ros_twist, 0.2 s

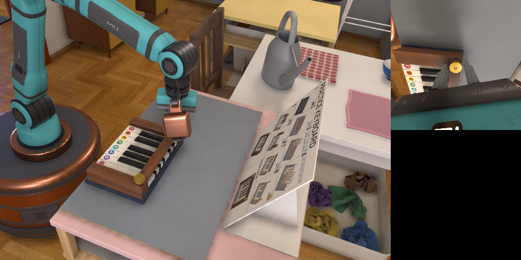R 775 -33 89, 0 0 -100, 90 44 0, 36. Camera 1153 -713 731, -32 70 -64, 88 47 8

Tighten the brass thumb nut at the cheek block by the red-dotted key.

twist: {linear: {x: 0.000, y: 0.001, z: -0.002}, angular: {x: -0.01, y: 0.02, z: 1.98}}
gripper: {position: 0.036}
